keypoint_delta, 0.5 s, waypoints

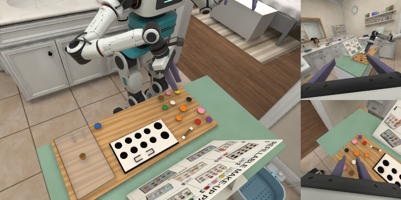R 174 571 579, 51 85 -9, -34 10 -93, 42. L 492 367 976, -28 19 -94, -96 2 29, 128. Base. Camera 706, 8 76 64, 99 -10 0

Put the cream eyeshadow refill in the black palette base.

R529561500469521476455508481 L500500500500500500500500500 B500500500
